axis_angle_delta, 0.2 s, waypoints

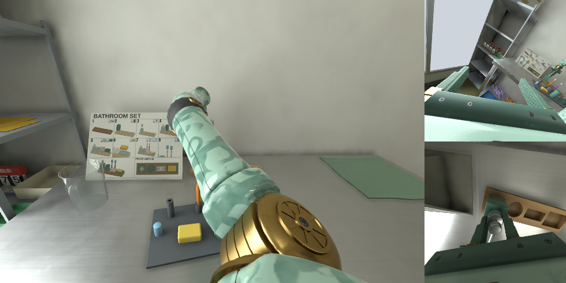R 350 -746 132, -1 0 -100, -82 -58 1, 31. L 364 381 193, 74 -66 -12, -62 -74 27, 110. Base. Head -75 23. Camera 116 -88 446, 24 -89 -38, -96 -26 0

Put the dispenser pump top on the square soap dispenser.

right position: 0.1 -0.1 0.3; rotation: 0.73 0.67 -0.11 1.0; gripper: 2.2
left position: 0.1 -0.1 0.1; rotation: -0.49 -0.86 -0.16 0.1
base: 0.0 0.0 0.0
